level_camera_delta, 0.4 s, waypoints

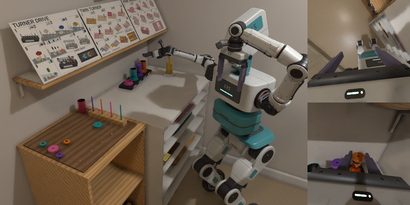R -57 693 2102, -70 31 64, 68 0 74, 51. L 366 525 1156, 0 100 0, -47 0 88, 128. Base. Camera 876, 0 48 88, 100 0 0

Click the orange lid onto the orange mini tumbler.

R483530513500500499489 L500500500 B500500500
